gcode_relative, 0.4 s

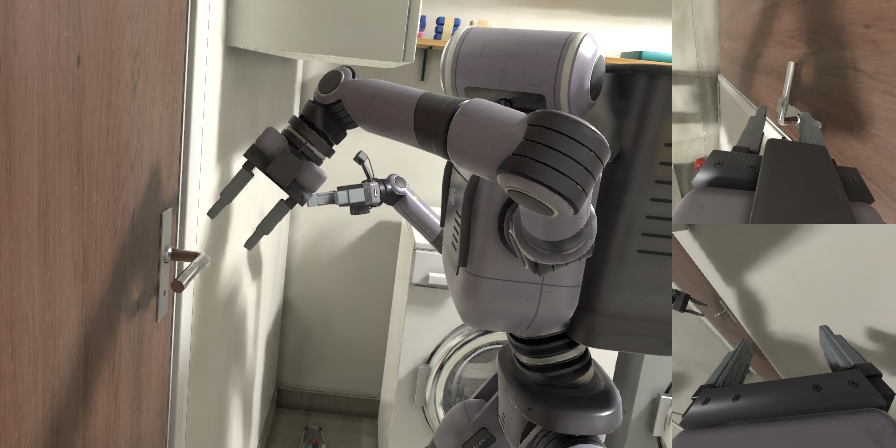R 386 -333 998, 74 67 -7, 63 -73 -26, 94. L 465 342 1079, 58 14 -80, 81 1 58, 48. Camera 318 1173 1278, 3 -98 -22, -99 -5 10

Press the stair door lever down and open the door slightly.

T2 G91 G1 X35.8 Y31.9 Z-43.9
